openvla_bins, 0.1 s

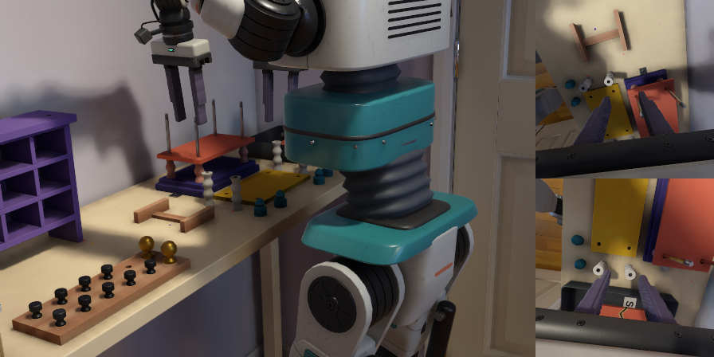R 30 -148 1758, 0 97 25, -85 -14 51, 52. L -165 -133 1541, 11 91 39, -79 -16 60, 51. Base. Camera 510, -4 -96 -29

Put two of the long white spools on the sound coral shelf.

139 133 124 130 128 126 104 135 144 127 126 145 137 103 128 128 128
